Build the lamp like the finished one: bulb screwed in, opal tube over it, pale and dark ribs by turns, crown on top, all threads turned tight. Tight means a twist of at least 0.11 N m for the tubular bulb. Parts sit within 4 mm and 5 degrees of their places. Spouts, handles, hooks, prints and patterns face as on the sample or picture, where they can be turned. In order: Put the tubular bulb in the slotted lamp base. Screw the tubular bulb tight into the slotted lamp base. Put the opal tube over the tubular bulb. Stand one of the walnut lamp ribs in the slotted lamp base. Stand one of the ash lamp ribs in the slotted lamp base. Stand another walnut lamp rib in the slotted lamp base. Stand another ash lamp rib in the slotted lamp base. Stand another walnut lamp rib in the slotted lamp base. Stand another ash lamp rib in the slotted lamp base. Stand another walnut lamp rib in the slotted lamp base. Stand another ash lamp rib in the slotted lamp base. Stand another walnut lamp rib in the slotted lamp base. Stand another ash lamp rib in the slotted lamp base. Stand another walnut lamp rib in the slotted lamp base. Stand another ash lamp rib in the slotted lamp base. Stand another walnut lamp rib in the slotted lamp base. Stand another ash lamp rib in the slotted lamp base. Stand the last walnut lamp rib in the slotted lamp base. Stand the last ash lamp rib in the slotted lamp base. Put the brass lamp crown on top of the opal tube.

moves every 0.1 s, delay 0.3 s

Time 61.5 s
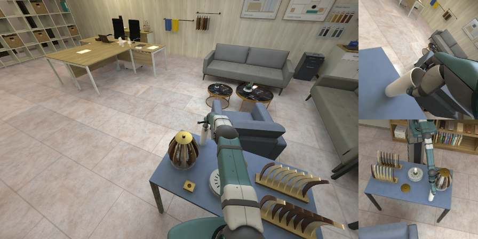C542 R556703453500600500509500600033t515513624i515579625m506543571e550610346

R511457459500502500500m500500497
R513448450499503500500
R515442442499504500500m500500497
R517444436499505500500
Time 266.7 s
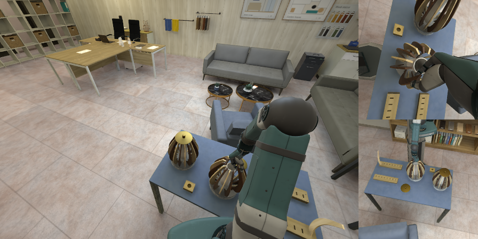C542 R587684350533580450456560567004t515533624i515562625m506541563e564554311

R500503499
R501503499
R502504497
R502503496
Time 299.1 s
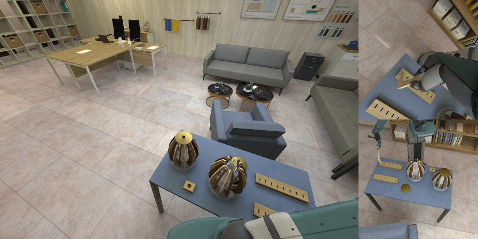C542 R682690279526580554465560428004t516531625i516560625m505541564e611569268

R499501500
R499501501
R499501501
hold
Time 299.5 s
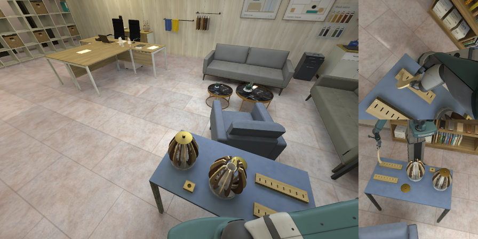C542 R682691279526580554465560428004t516531625i516560625m505541564e611569268

R500501500
R500501500500499500500
R499502500
R499502500
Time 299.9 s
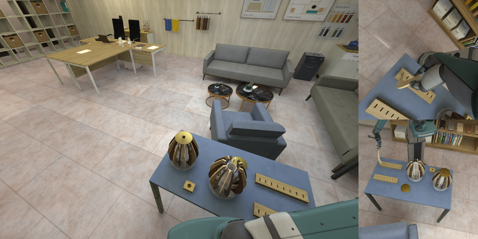C542 R681691279526580554465560428004t516531625i516560625m505541564e611569268

R499502499
R499502498
R499501497
R499501497
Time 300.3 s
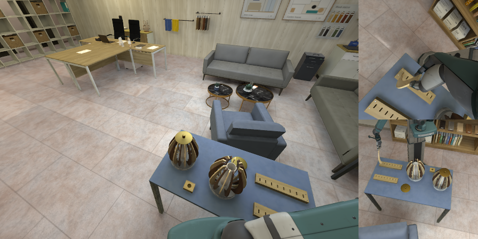C542 R681692279525580554466560428004t516531625i516560625m505541564e612570268

R499502498
R499504499
R500504501
R502502504
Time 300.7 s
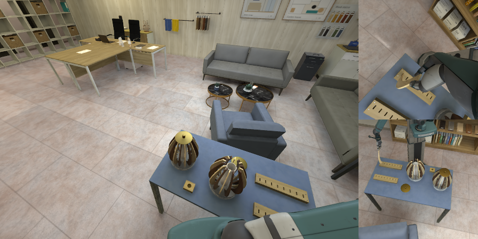C542 R681692278525580554466560428004t516531625i516560625m505541564e612570267

R502500505
R502500506
R503501506
R503501506
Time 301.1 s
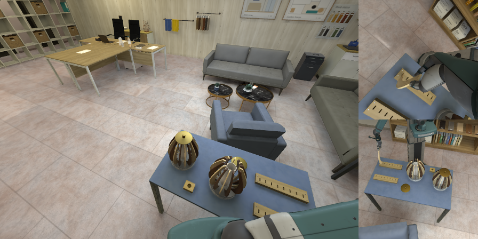C542 R681693279525580554466560428004t516531625i516560625m505541564e613571268

R503500506
R503500506
R503500505
R502500505
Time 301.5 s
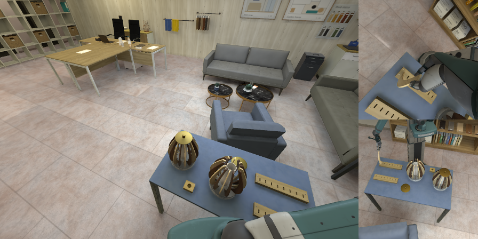C542 R682694281525580554466560428004t516531625i516560625m505541564e613572269

R502500505
R502500506
R503500506
R503501505
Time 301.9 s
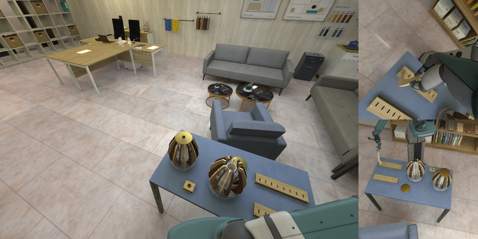C542 R683694283525580554466560428004t516531625i516560625m505541564e613572270

R502502504
R502503504
R501504504
R500505504
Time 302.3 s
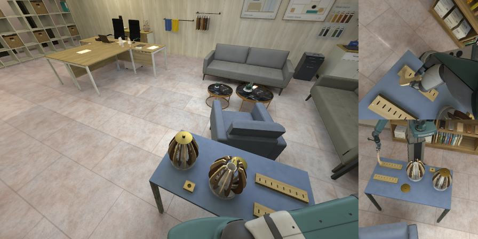C542 R684694285525580554466560428005t516531625i516560625m505541564e614573271

R500504503
hold
hold
R500499501t499503499i500501500m501501506
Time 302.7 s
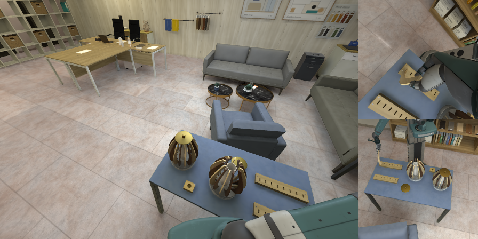C542 R684696287525580554466560428005t516531625i516560625m505541564e615575272

R500498501t500508498i501495499m501503510
R500498501t500513497i501490497m501503506
Rt501515495i502485495m500502499
Rt501515496m500500497
Rm500500497
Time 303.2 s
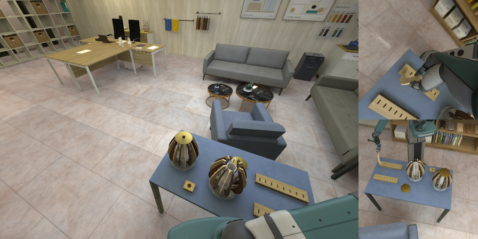C542 R685696287525580554466560428006t515531625i516562626m506541569e615575272

Ri502487496m500500497
R500499500m500500497
R500498500
R500495500m500500497
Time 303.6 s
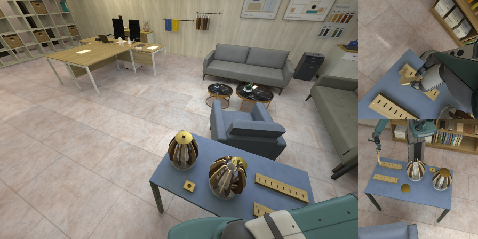C542 R685695288525580554466560428006t515532625i515561625m506543568e615575272

R500491500
R500487500
R500484500m500501499
R499482500
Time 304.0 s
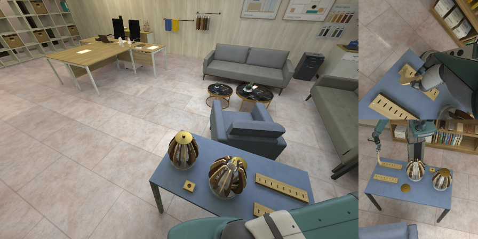C542 R685694288525580554466560428005t515532625i515561625m506543565e614574272

R497476500500498500500
R494470500500495500500
R487466499500491500500i502485495m500501500
R481465499500487500500
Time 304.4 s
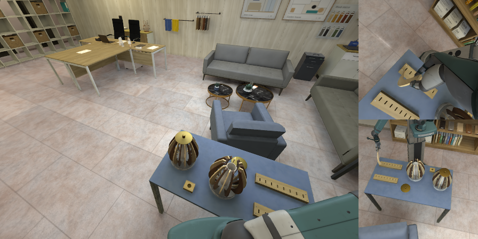C542 R684688287525580554466560428006t515532625i515562626m506544563e612570272

R473470499500481500500
R467479500500475500500
R461489501500471500500
R458496502500468501500
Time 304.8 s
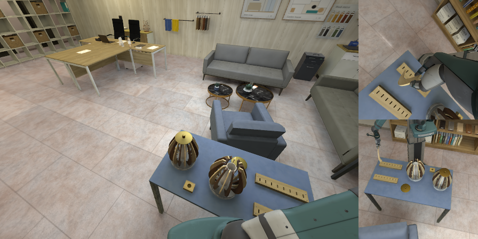C542 R679675287519580557475560424006t515532625i515562625m506545563e604561271

R457499503500465501500
R457500505500464500500
R457500508500463500500
R458500510500462501500
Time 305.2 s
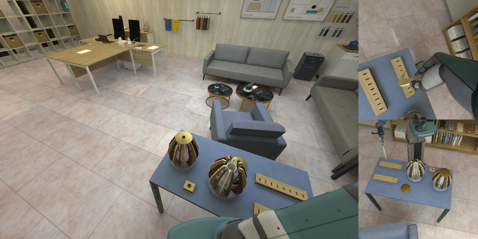C542 R663669288495580560507560420006t515532625i515562625m506545563e593552269

R459500513500461501500
R460500516500460500500
R461499519500458500500
R461499521500456501500
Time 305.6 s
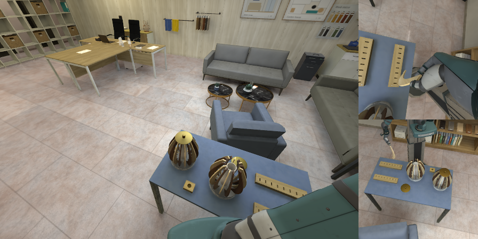C542 R644669290465580549547560435006t515532625i515562625m506545563e585546270

R462500525500454501500
R462500527500452500500
R462500530500450500500
R462500533500449500500
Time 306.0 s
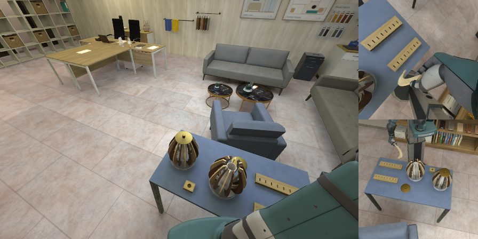C542 R626669297443580520576560474006t515532625i515562625m506545563e577543273

R462503539500446500500
R460506545500444500500
R459510552500443500500
R459513557500444500500
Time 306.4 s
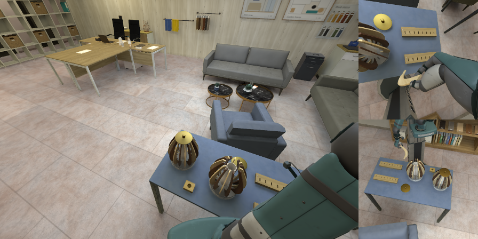C542 R610669308444580478574560530006t515532625i515562625m506545563e571541278

R463517558500449500500
R467519555500457500500
R474518546500468500500
R481515536500477500500
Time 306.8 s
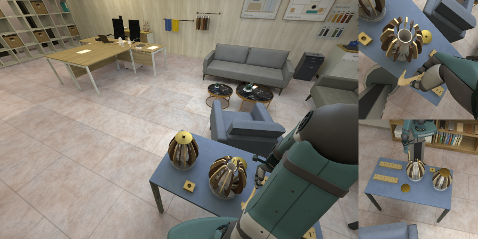C542 R594673327479580444529560575006t515532625i515562625m506545563e567544291

R489510523501487500500
R495506513501494500500
R498503506
hold
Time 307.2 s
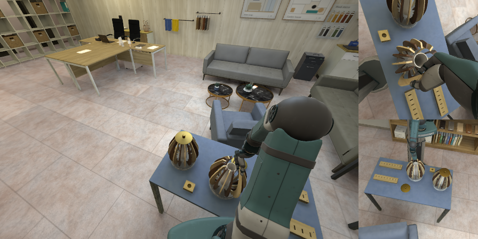C542 R584680346509580440488561579006t515532625i515562625m506545563e564550306

hold
hold
Rt502513496m499497499
hold
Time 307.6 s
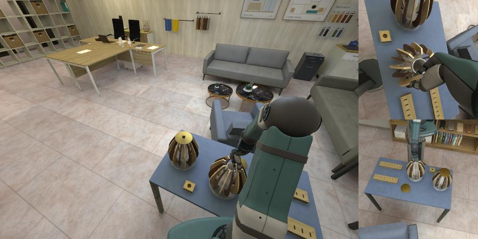C542 R583682349512580441484560578006t515532625i515562625m506545563e563552309

hold
Rm500498501
hold
hold
